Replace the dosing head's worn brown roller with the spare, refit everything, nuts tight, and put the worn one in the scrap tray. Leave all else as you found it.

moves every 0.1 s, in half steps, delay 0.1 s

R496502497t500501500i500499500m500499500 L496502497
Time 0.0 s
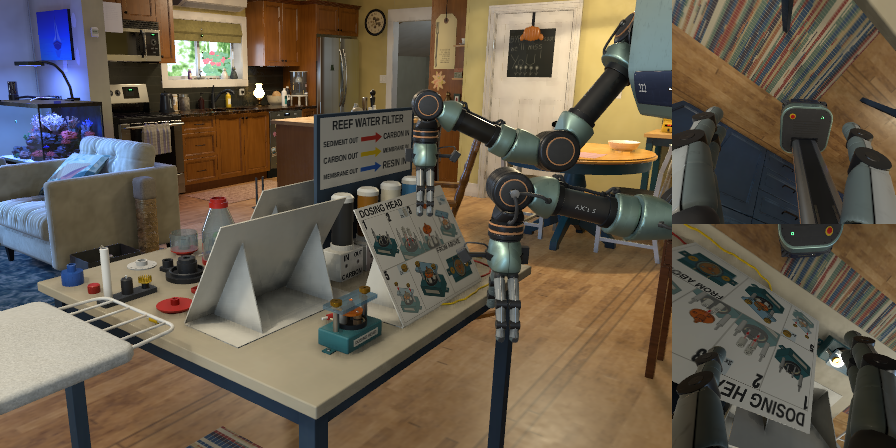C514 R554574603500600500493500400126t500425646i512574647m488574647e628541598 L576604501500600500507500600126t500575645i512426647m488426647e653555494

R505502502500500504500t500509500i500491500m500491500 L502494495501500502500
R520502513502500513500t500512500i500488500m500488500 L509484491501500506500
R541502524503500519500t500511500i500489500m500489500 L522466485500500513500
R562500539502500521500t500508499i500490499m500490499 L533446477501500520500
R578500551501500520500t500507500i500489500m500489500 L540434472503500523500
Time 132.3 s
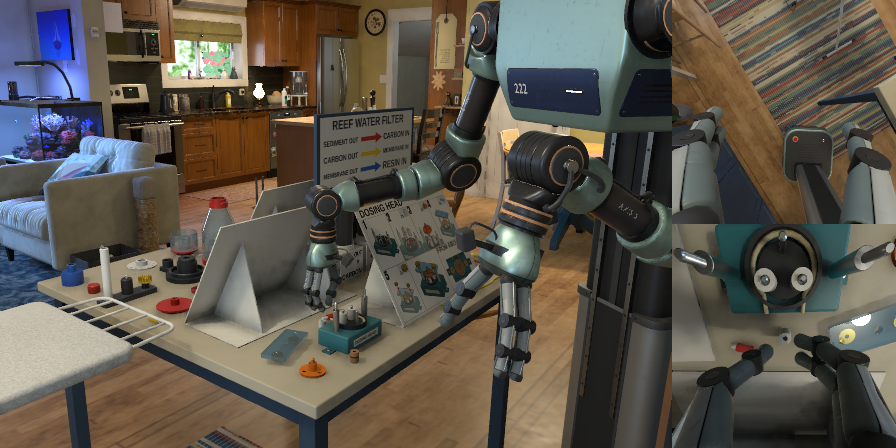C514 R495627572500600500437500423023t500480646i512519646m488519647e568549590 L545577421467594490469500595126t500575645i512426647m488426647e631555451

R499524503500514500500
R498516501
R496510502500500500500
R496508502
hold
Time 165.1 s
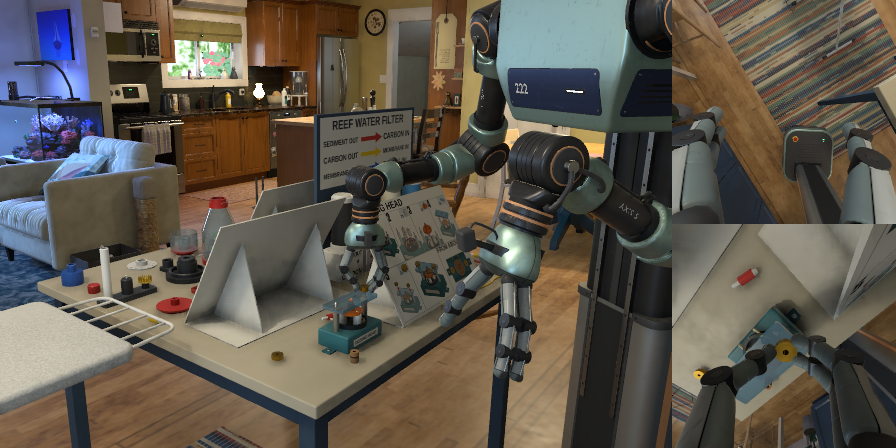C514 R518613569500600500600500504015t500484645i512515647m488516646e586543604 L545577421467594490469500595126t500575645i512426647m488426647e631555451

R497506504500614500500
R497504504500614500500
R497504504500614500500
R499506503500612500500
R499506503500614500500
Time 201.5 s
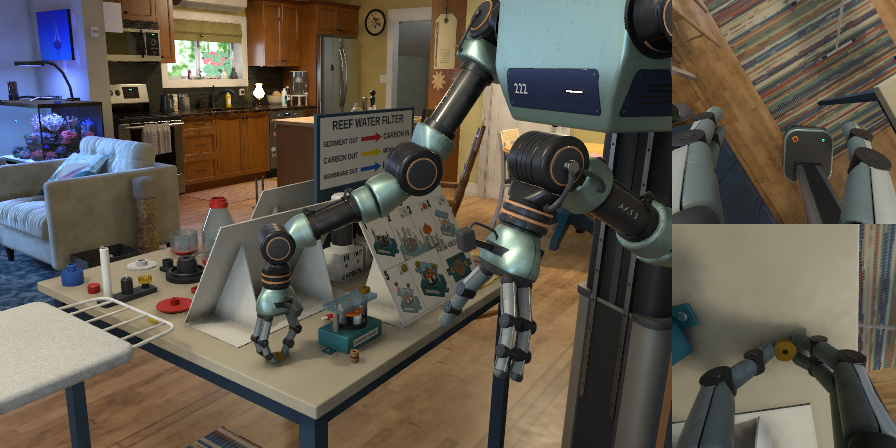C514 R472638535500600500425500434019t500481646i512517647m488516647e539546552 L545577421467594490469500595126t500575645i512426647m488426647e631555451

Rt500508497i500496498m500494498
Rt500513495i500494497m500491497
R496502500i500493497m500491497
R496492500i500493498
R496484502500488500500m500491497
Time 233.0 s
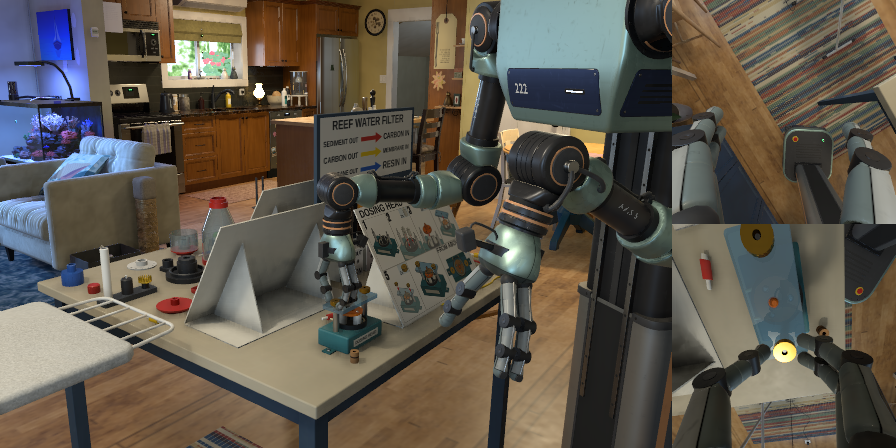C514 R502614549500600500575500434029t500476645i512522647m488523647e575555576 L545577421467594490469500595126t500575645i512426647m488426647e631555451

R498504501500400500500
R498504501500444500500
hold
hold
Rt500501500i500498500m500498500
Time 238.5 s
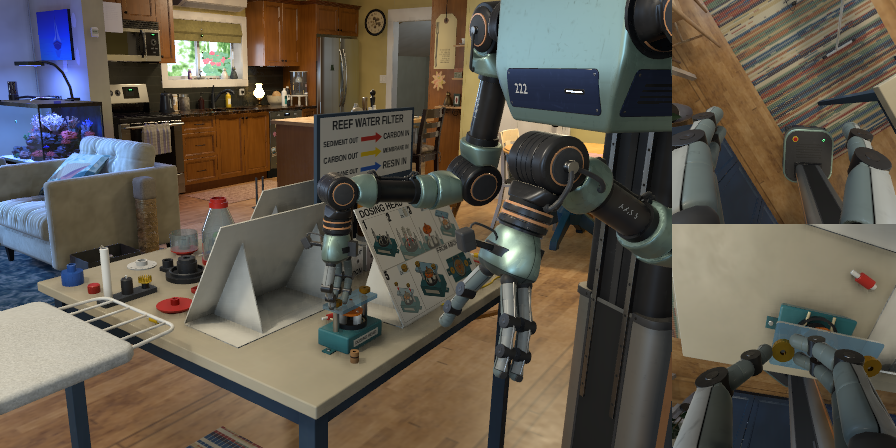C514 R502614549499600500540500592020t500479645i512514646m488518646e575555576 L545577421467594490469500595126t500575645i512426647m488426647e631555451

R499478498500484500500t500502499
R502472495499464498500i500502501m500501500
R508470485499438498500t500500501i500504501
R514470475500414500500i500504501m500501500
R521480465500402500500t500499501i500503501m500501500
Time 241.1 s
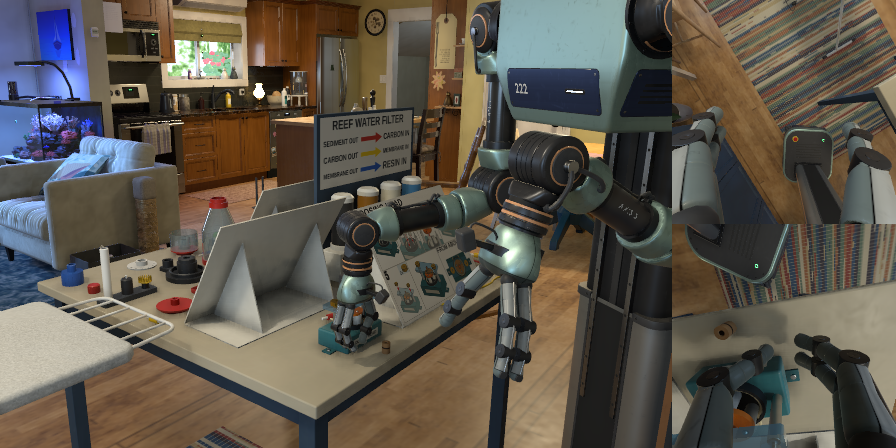C514 R512631534500600500429500429022t500480645i512519646m488519647e584557558 L545577421467594490469500595126t500575645i512426647m488426647e631555451

R544490530
R555490535498498501500
R553496534
R542502531
R527512518
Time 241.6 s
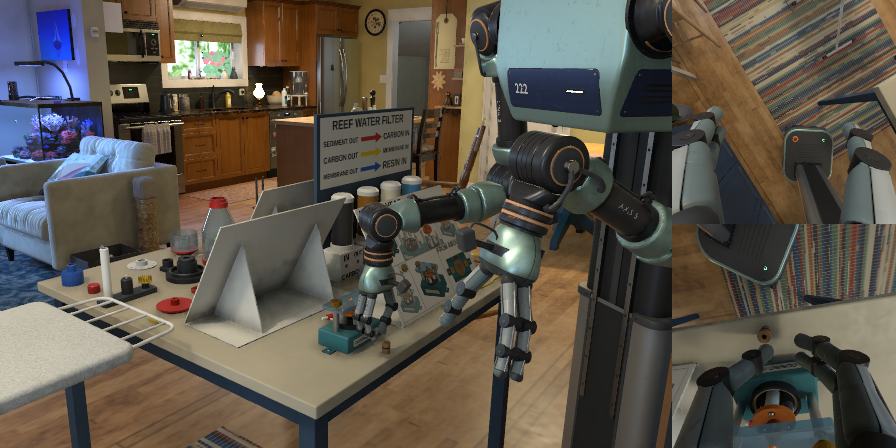C514 R524628541499600500430499429022t500480645i512519646m488519647e597555566 L545577421467594490469500595126t500575645i512426647m488426647e631555451

R509520509
R502520504
R498512501
R498508501
hold
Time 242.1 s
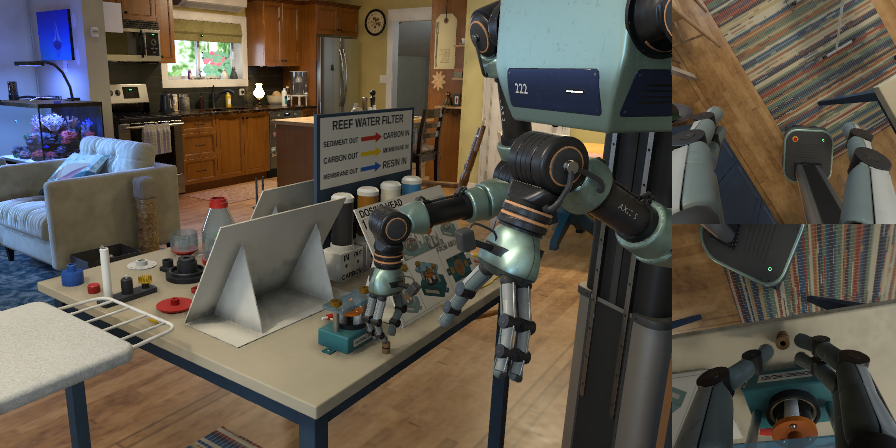C514 R528631543500600500430499429022t500480645i512519646m488519647e600554569 L545577421467594490469500595126t500575645i512426647m488426647e631555451

hold
hold
R500510504501498497500
R504518507
R503524505
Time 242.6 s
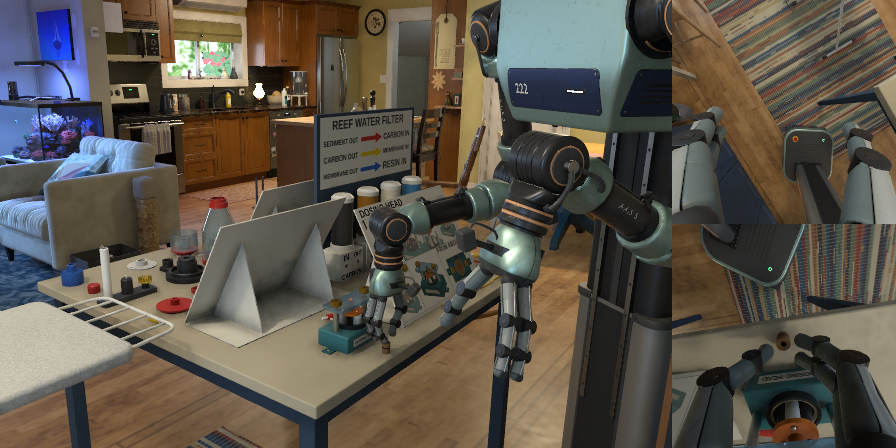C514 R529632544500600500430500428022t500480645i512519646m488519647e599554569 L545577421467594490469500595126t500575645i512426647m488426647e631555451

R499526503
R498522501
R498514501
R497510499
R496506500
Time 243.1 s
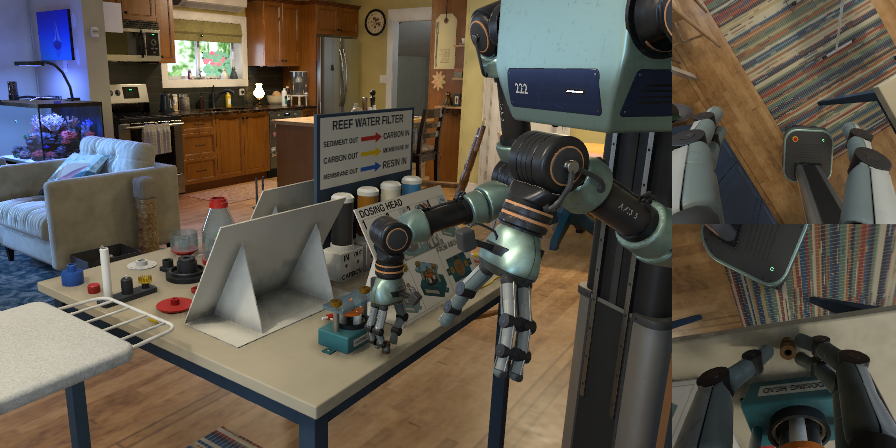C514 R530636544501600500430501428022t500480645i512519646m488519647e599554568 L545577421467594490469500595126t500575645i512426647m488426647e631555451

hold
hold
Rt500504500i500496500m500496500
Ri500495500m500495500
Rt500505500m500495500
Rt500504500i500495500m500495500
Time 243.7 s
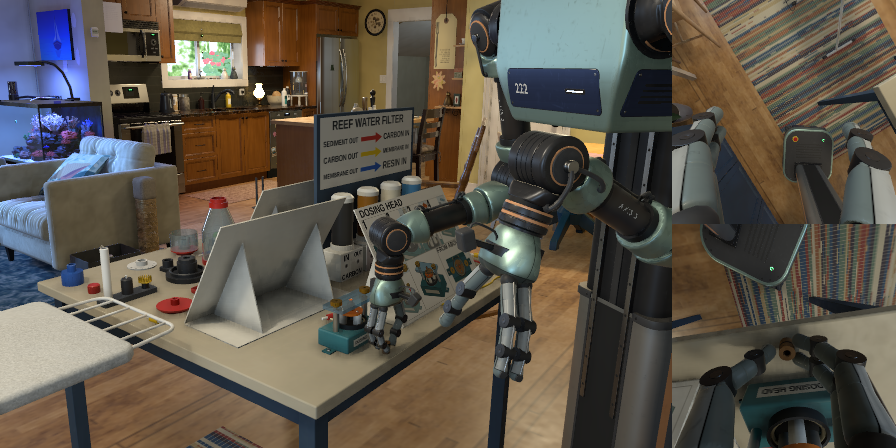C514 R529637544500600500430500428015t500484645i512515647m488515647e599554568 L545577421467594490469500595126t500575645i512426647m488426647e631555451

Rt500504500i500495500m500495500
Rt500505500i500495500m500495500
Rt500501500i500499500m500499500
Rt500503499i500498499m500497499
Rt500506497i500496498m500495498
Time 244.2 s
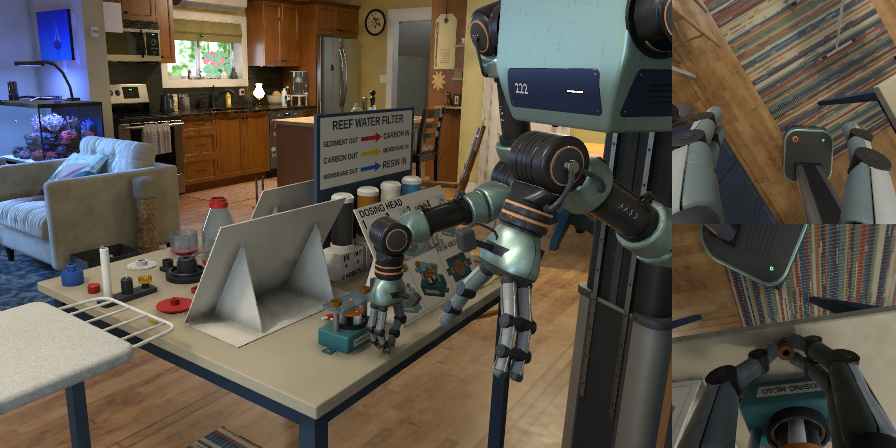C514 R529636544500600500430500428010t500486646i512512647m488513647e599554568 L545577421467594490469500595126t500575645i512426647m488426647e631555451

Rt500509496i500494497m500493497
R498502501
R498494501t500508497i500494498m500492497
R496484502
R494474501499500503500
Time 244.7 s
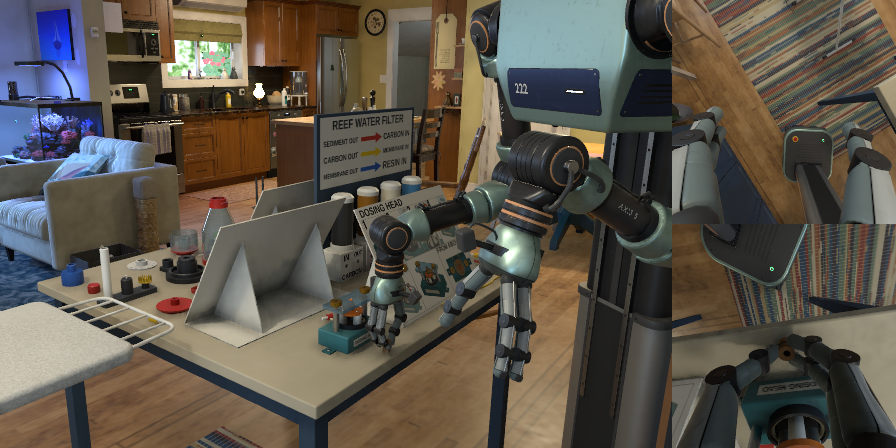C514 R529634544500600500430500428007t500487645i512511646m488512647e599554569 L545577421467594490469500595126t500575645i512426647m488426647e631555451

R487462502498498505500
R474442502497494508500
R460424500496490511500
R448412499496490515500
R440402501495490518500
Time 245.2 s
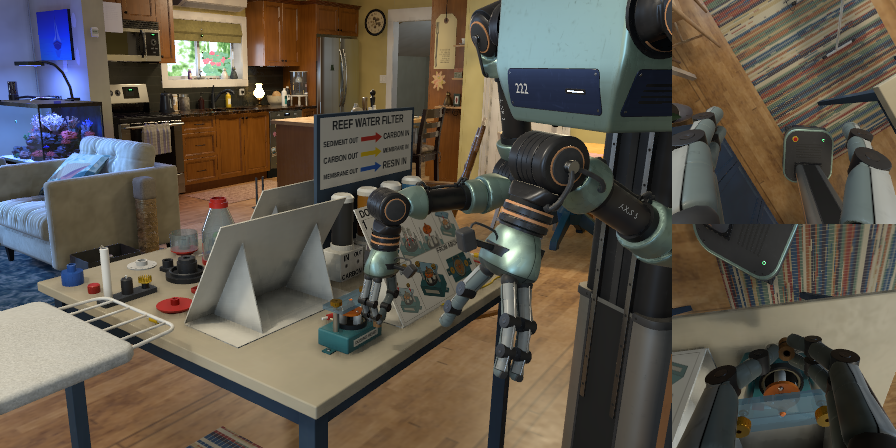C514 R523618544492600498434493425007t500487645i512511646m488511647e600553572 L545577421467594490469500595126t500575645i512426647m488426647e631555451

R440402501495490516500
R437400500495488518500
R440406501497488517500
R444414499496490515500
R451430500497492513500
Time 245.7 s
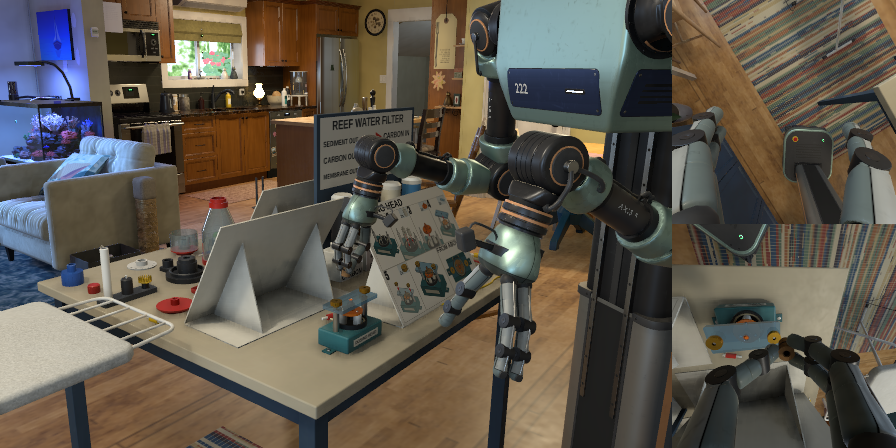C514 R507591543476597493445480419007t500487645i512511646m488511647e590553581 L545577421467594490469500595126t500575645i512426647m488426647e631555451

R458444501499494512500
R464458500498496510500
R474474502498496505500
R481488503
R488500504499498503500
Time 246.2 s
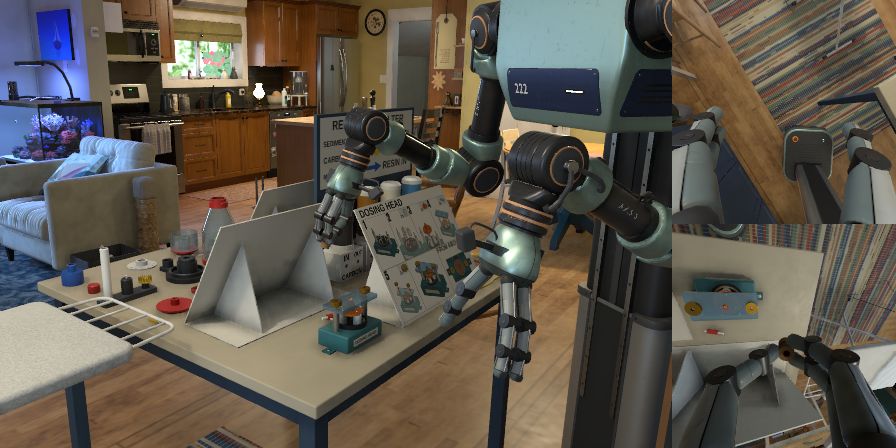C514 R497577543468594490451474417007t500487645i512511646m488511647e578552587 L545577421467594490469500595126t500575645i512426647m488426647e631555451

hold
R496504502500500500500
hold
hold
hold
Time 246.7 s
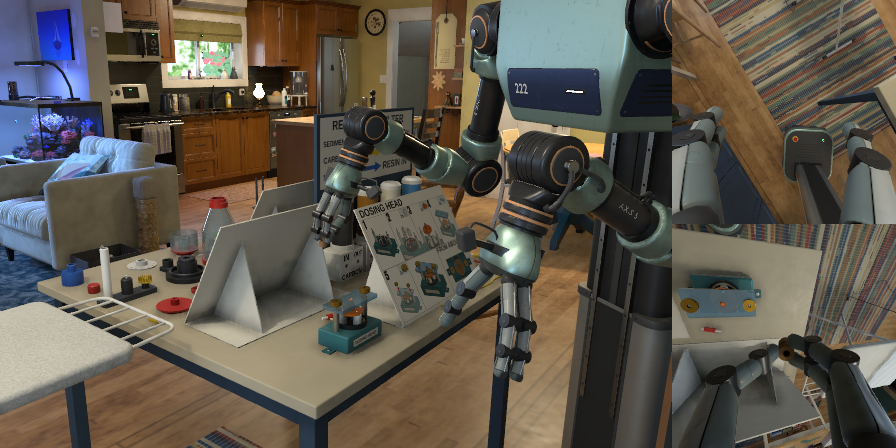C514 R497577543468594490451474417007t500487645i512511646m488511647e578552587 L545577421467594490469500595126t500575645i512426647m488426647e631555451

B498498500
B493496501
B487494501
B481491502
B476488502
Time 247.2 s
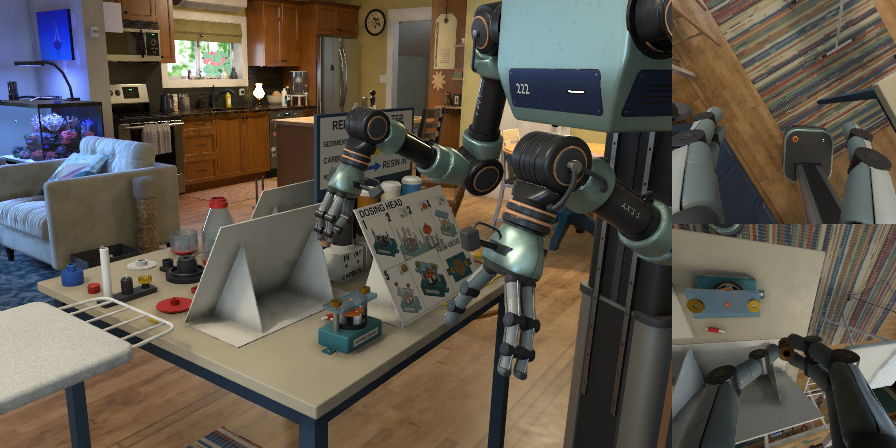C514 R499578545468594490451474417007t500487645i512511646m488511647e580552589 L548578424468594490469500595126t500575645i512426647m488426647e633555454

B471485503
B466483503
B463481504
B458479504
B454477504
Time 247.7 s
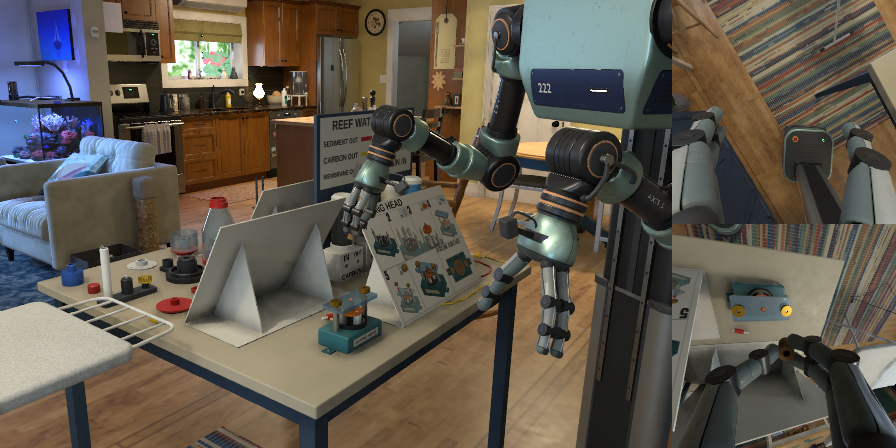C514 R514578559468594489452474416007t500487645i512511646m488511647e593552602 L564578438468594489468500595126t500575645i512426647m488426647e647555467

B450475505
B447473505
B445472505
B441470506
B439469506
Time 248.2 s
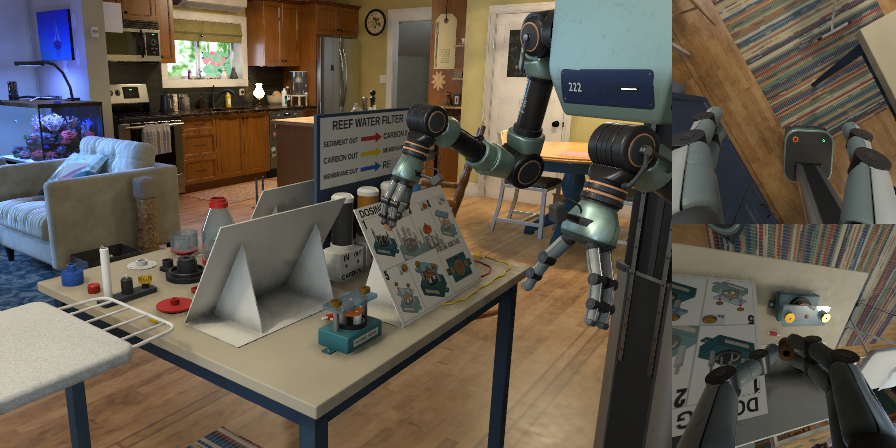C514 R535577579468594488454474415007t500487645i512511646m488511647e612553619 L587578459468594489466500594126t500575645i512426647m488426647e669556486

B436468506
B436468506
B436467506
B436467506
B435467507
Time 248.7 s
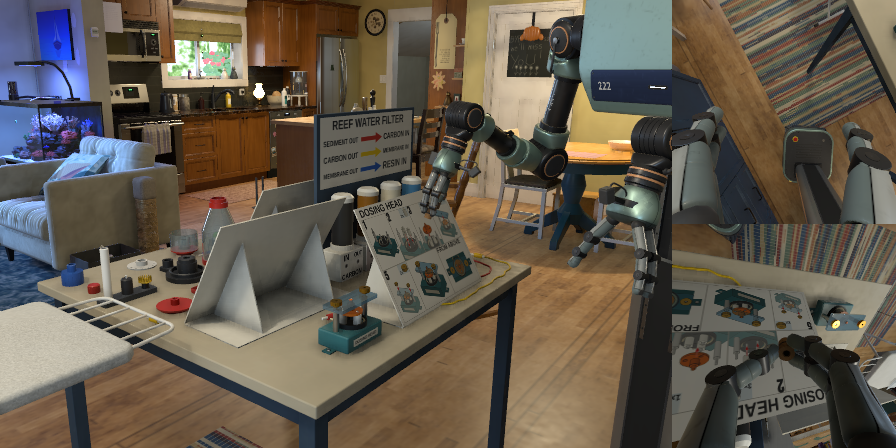C514 R562578606468594487456474414007t500487645i512511646m488511647e637553647 L617577488468594488464500593126t500575645i512426647m488426647e697556514

B437468506
B435467506
B437469506
B438470506
B441471506
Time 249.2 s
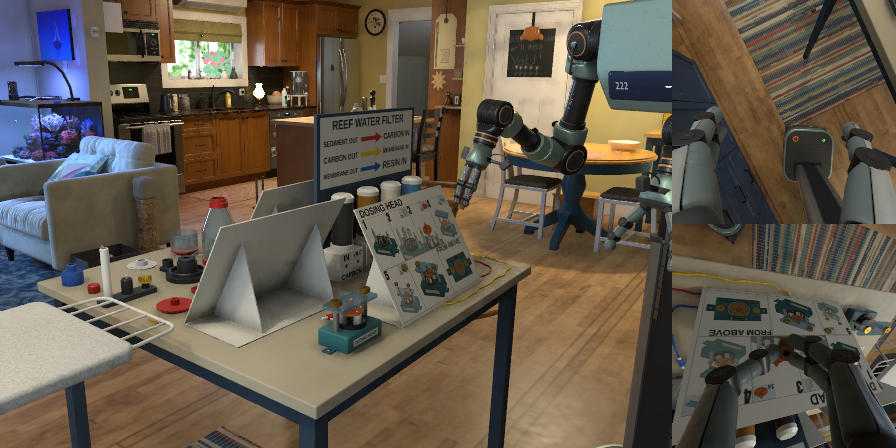C514 R588577632468594487458474413007t500487645i512511646m488511647e664554674 L646577515468594487461500592126t500575645i512426647m488426647e728555541

B447472505
B448473505
B452475505
B454477504
B459479504
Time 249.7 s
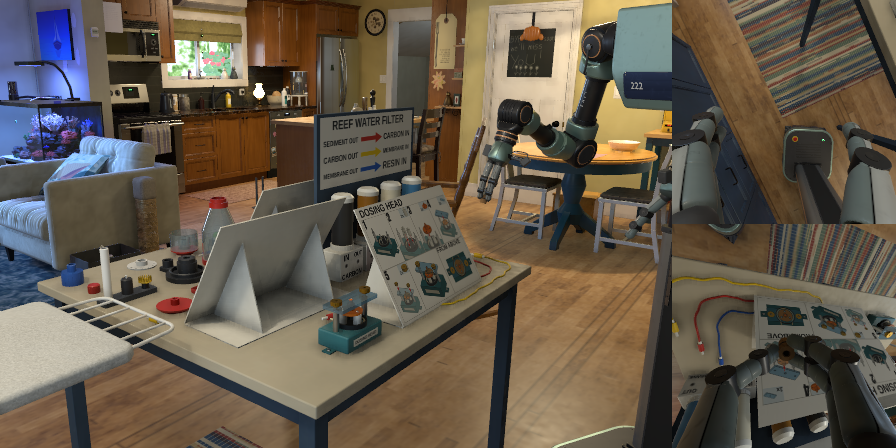C514 R607578655469594486460474412007t500487645i512511646m488511647e684552703 L667578539469594486460500592126t500575645i512426647m488426647e751555572

B463482503
B468484503
B474487503
B478489502
B483491501
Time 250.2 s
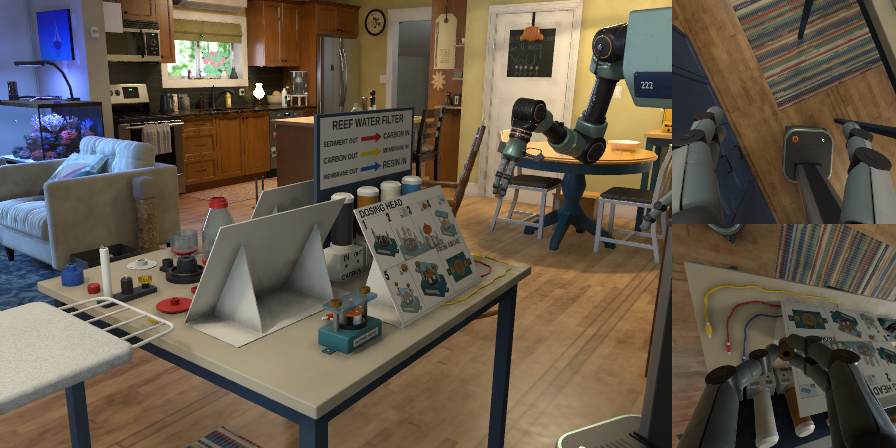C514 R620578669469594486461474412007t500487645i512511646m488511647e698552720 L682578554469594486459500591126t500575645i512426647m488426647e767555590

B488494501
B494497501
B498497501
B497493501
B492485502
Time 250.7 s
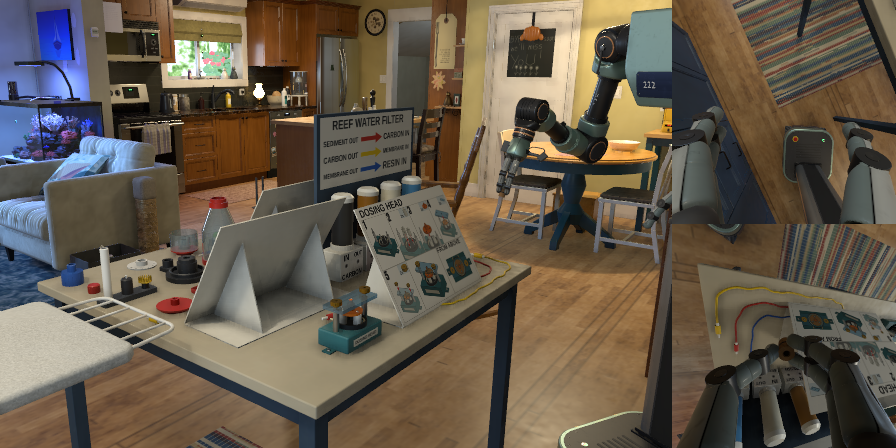C514 R623578672469594486461474412007t500487645i512511646m488511647e700552724 L685578557469594486458500591126t500575645i512426647m488426647e769555594

B486476504
B482467505
B479461506
B475455507
B472450508
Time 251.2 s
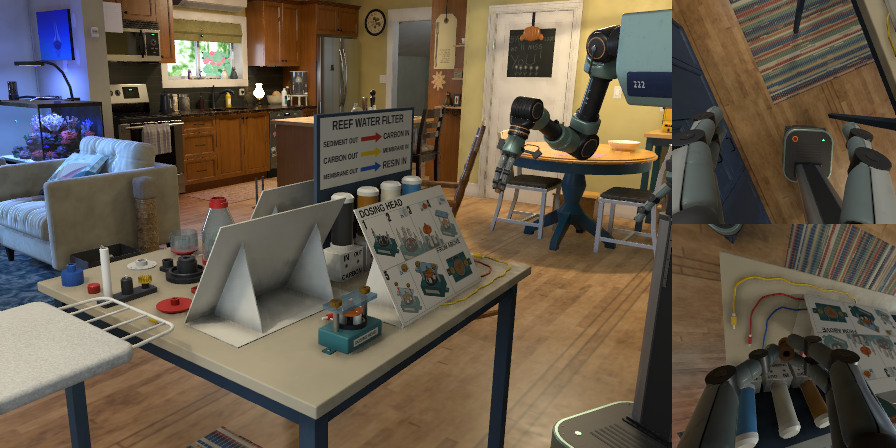C514 R624578692469594485463474411007t500487645i512511646m488511647e700552745 L688578578469594485457500590126t500575645i512426647m488426647e772555616

B470445509
B469442509
B468441509
B468440510
B468440510
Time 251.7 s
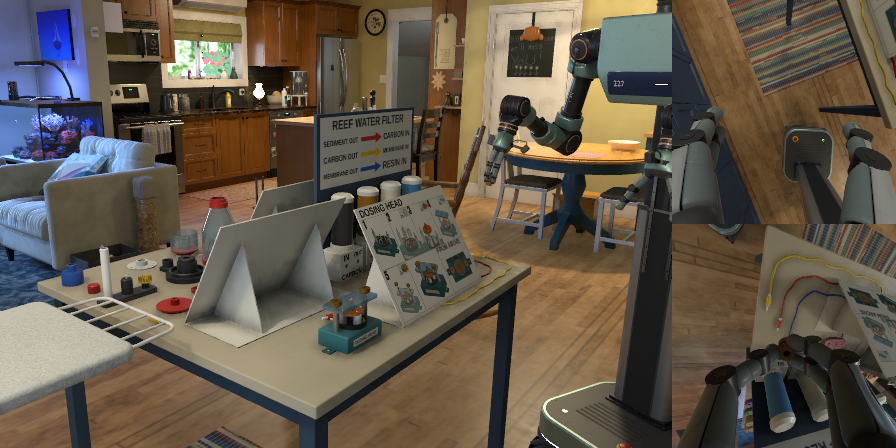C514 R625578720470594484466474410007t500487645i512511646m488511647e700552772 L692578608470594484454500589126t500575645i512426647m488426647e775555645

B469442509
B469444508
B472449508
B475454508
B478459507
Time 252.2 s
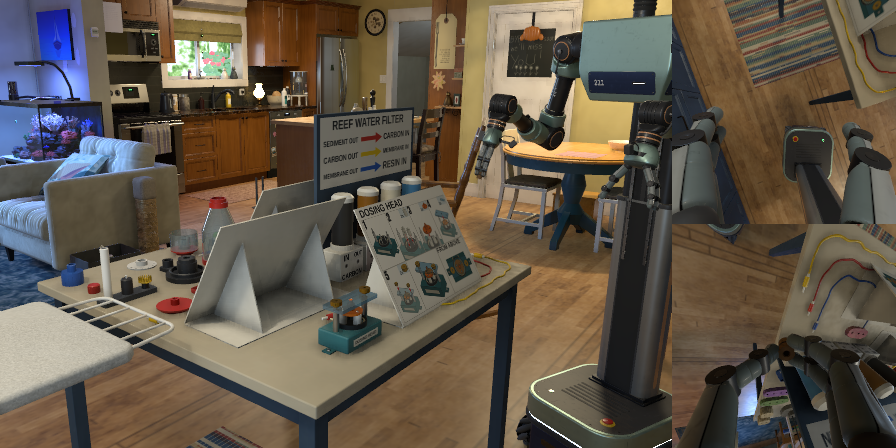C514 R624578750471594483469474409007t500487645i512511646m488511647e698552805 L696578641470594483451500587126t500575645i512426647m488426647e777555681

B481466505
B486474504
B490481503
B495490502
B498495502
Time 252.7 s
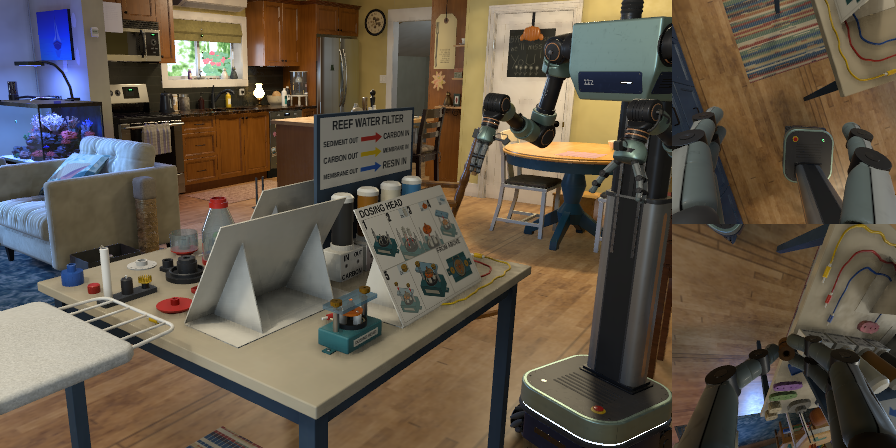C514 R624578766471594482470474408007t500487645i512511646m488511647e696552824 L697578658471594482449500586126t500575645i512426647m488426647e778555701

B499488505
B498473510
B497458516
B496449519
B496443521
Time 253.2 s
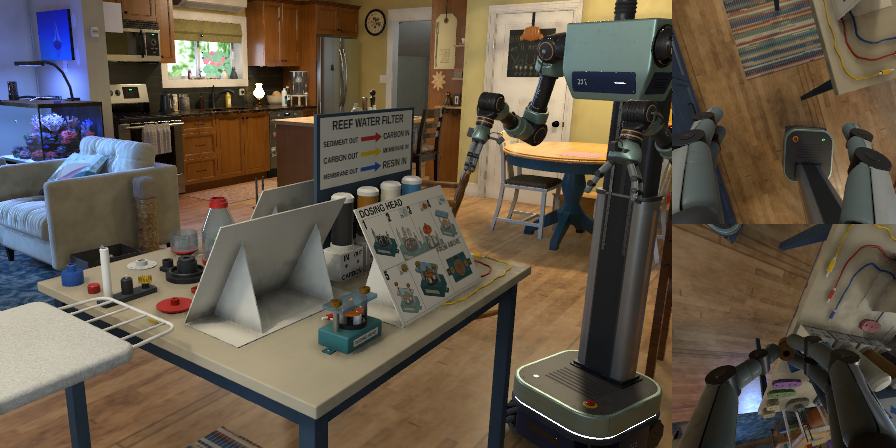C514 R617578774471594482474474407007t500487645i512511646m488511647e685552838 L695578669471594482445499584126t500575645i512426647m488426647e772555719

B496441522
B496446521
B497456518
B498469513
B499483507
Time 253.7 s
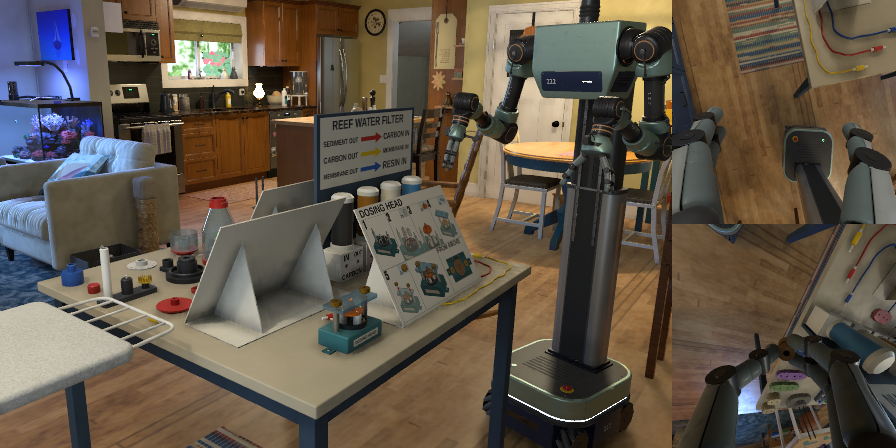C514 R603578789473594479481474406007t500487645i512511646m488511647e670552854 L688578690473594479440500580126t500575645i512426647m488426647e765555741

hold
hold
hold
hold
hold
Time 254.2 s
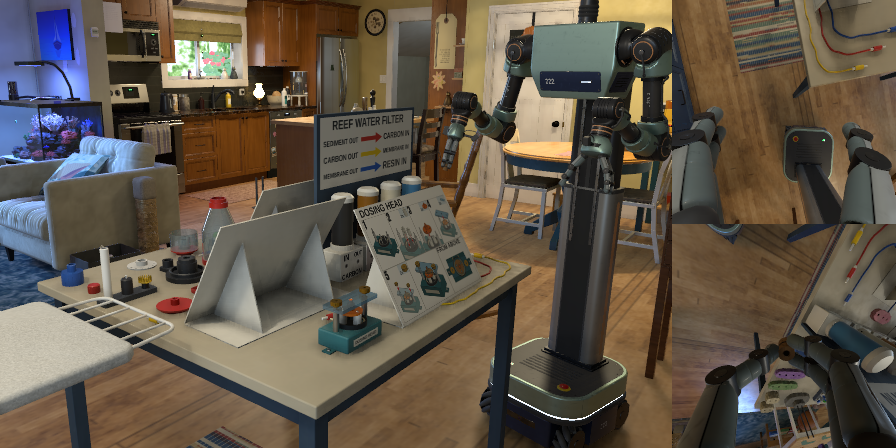C514 R603578788473594480481474405007t500487645i512511646m488511647e667552856 L689578690473594480439500580126t500575645i512426647m488426647e763555745

hold
hold
hold
hold
hold
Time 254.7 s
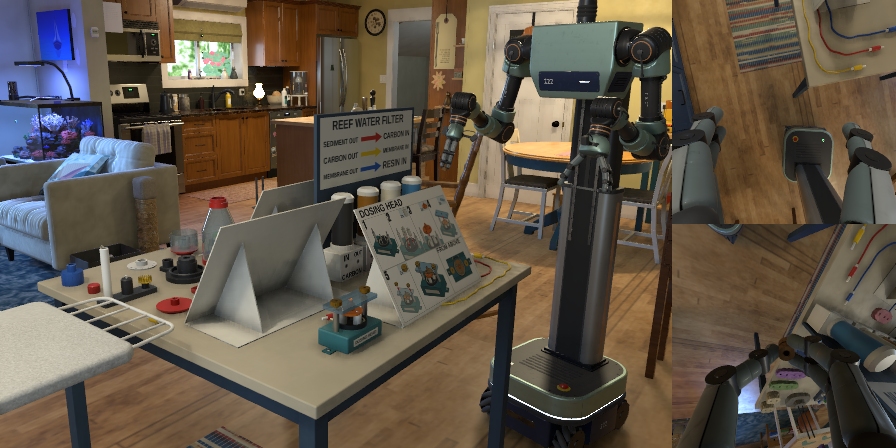C514 R602578789473594479481474405007t500487645i512511646m488511647e667552857 L688578691473594479439500580126t500575645i512426647m488426647e763555745

B500499500
B500495501
B500490503
B500485505
B500480507
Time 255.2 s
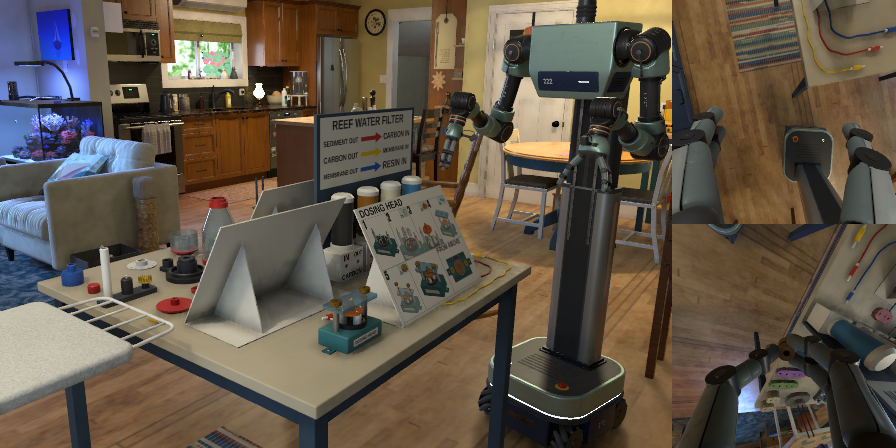C514 R601578790473594479482474405007t500487645i512511646m488511647e665552858 L687578692473594479439500579126t500575645i512426647m488426647e762555747

B500475509
B501470510
B501466511
B501461513
B500456515
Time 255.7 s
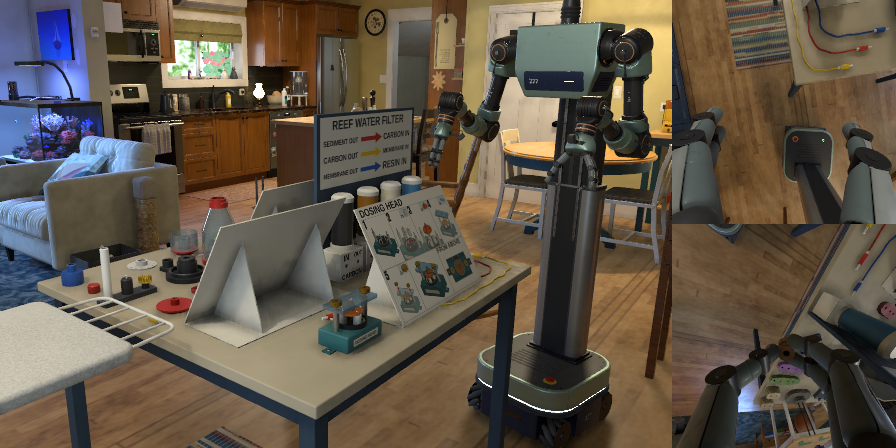C514 R591578798474594478486474405007t500487645i512511646m488511647e654552867 L681578703474594478436500577126t500575645i512426647m488426647e754555759

B501453516
Rm500492496 B501449517
B501445518
B501443519
B502439521
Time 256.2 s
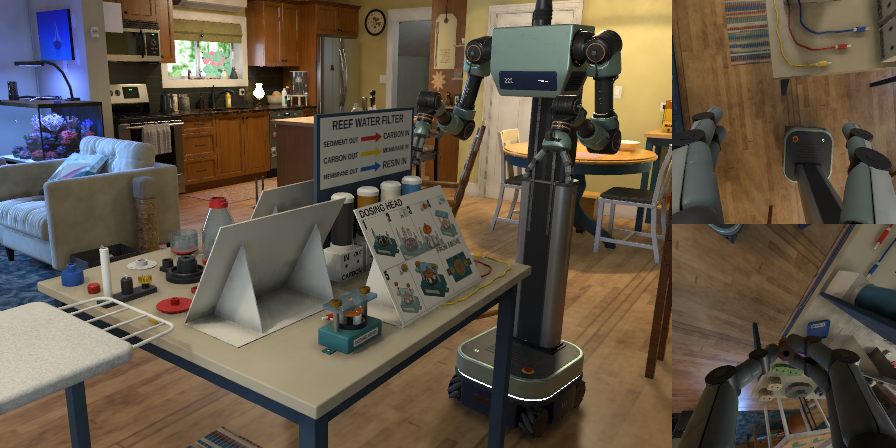C514 R574578812475594477492474404007t500487645i512511646m488511646e633552884 L670578723475594477431500573126t500575645i512426647m488426647e740555782

B502436522
B501434522
B501432522
B502430523
B502429524
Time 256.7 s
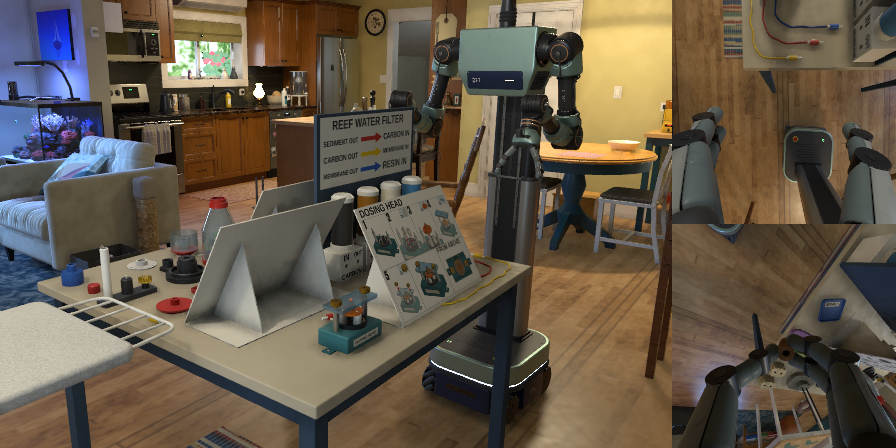C514 R549578827477594475500474403007t500487645i512511646m488511646e603552903 L653578746477594475425500566126t500575645i512426647m488426647e718555811

B502429524
B502427524
B502427524
B502427525
B502427525
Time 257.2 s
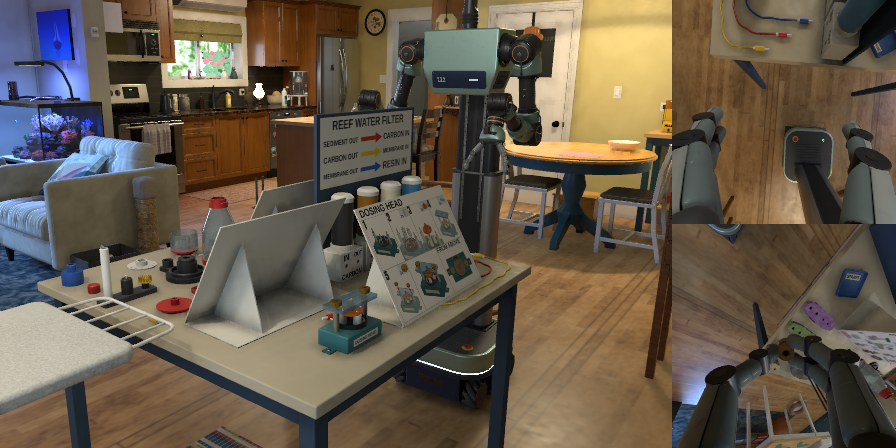C514 R518578842480594472510474404007t500487645i512511646m488511646e560552925 L629578773480594472419500558126t500575645i512426647m488426647e685555847

B502427525
B502428524
B502430523
B501433522
B501434522
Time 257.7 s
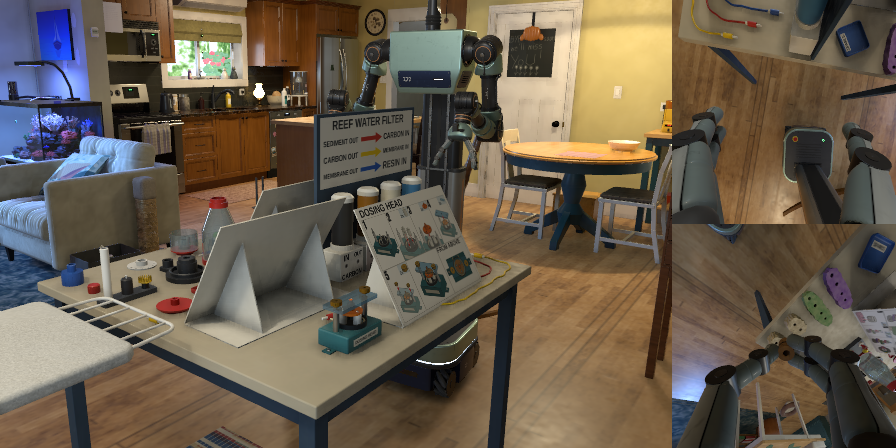C514 R492578852483594471518474405007t500487645i512511646m488511646e531552937 L608578792483594471414500551126t500575645i512426647m488426647e661555868

B502436522
B502438521
B501442519
B501446518
B501448518
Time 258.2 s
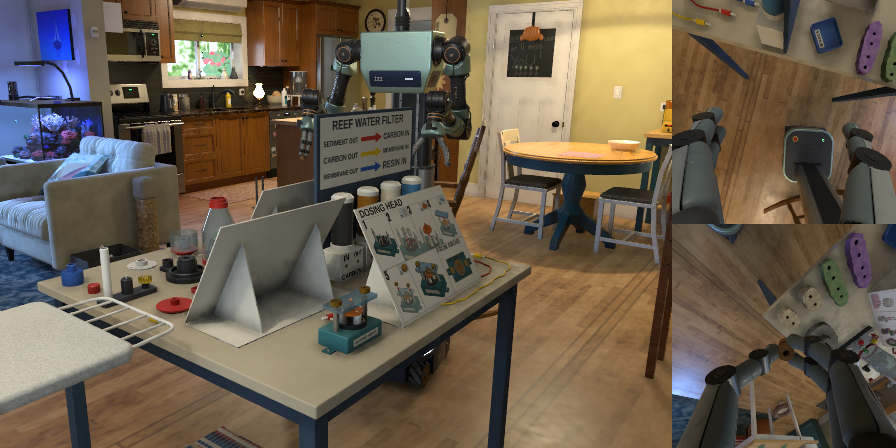C514 R467578860485594470525474407007t500487645i512511646m488511646e498552948 L587578809485594469410500544126t500575645i512426647m488426647e633555889

B501453516
B501457514
Rm500493498 B501461513
B500465512
B500470510
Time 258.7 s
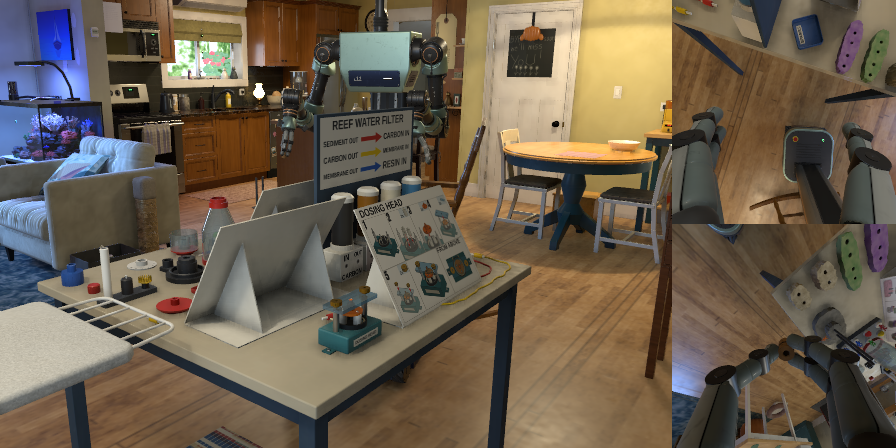C514 R447578864487594469531474409007t500487645i512511646m488511646e470552954 L570578821487594469408500539126t500575645i512426647m488426647e609555905

B500475508
B500480507
B500486505
B500490503
hold
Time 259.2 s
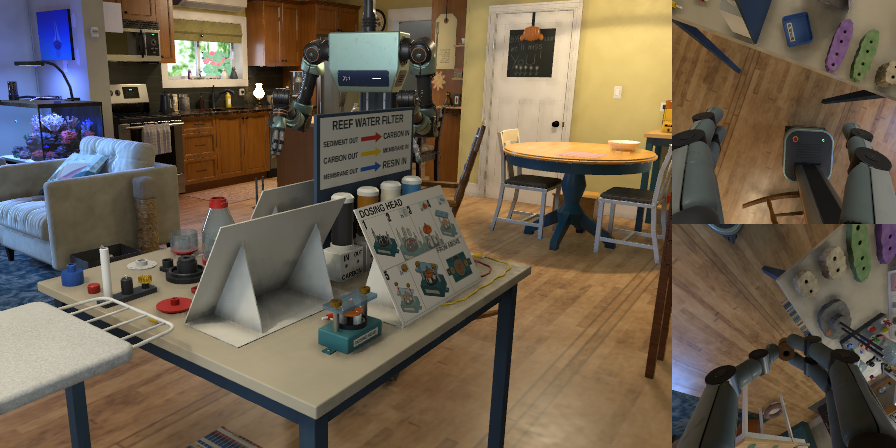C514 R439578865488594468533474409007t500487645i512511646m488511646e461552956 L564578825488594468407500537126t500575645i512426647m488426647e601555910

B500497503
B500492507
B501483512
B501474518
B501466524
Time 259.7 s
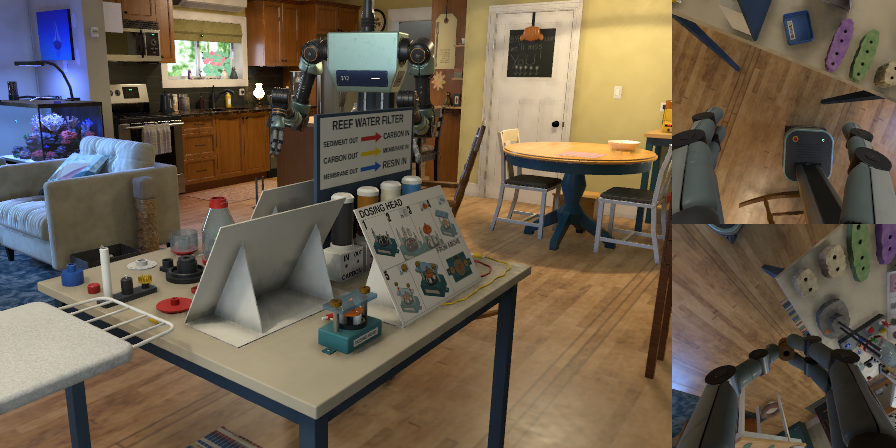C514 R437578863488594468536474410007t500487645i512511646m488511646e453552955 L563578828488594468406499533126t500575645i512426647m488426647e594555915

B500459530
B501452535
B502448538
B502443543
B502440545
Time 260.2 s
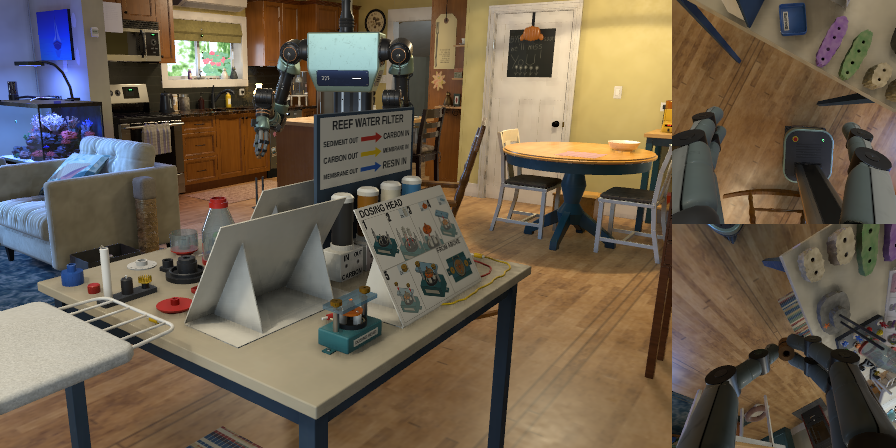C514 R421578858493594467548474416007t500487645i512511646m488511646e425552951 L551578840493594467402500520126t500575645i512426647m488426647e571555930

B503435548
B503433549
B503431551
B503431551
B503431551
